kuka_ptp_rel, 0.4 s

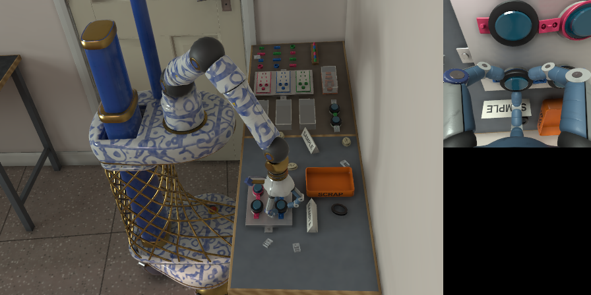R joints 55 43 15 105 -14 34 -91, 396 -310 784, 2 3 -100, 53 84 4, 42, tips 0 -30 132, 25 13 133, -25 14 133. Torso joints 500. Base. Camera 451 -1405 2035, -14 73 -67, 99 10 -11

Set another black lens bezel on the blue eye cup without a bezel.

PTP_REL {A1 0.05, A2 -0.20, A3 0.07, A4 0.01, A5 0.05, A6 0.18, A7 -0.04}
GRIP(47.4)
SET_thumb({thumb_x 0.0, thumb_y -3.5, thumb_z 1.0})
SET_index({index_x 4.1, index_y 1.8, index_z 0.9})
SET_middle({middle_x -4.6, middle_y 2.7, middle_z 1.0})
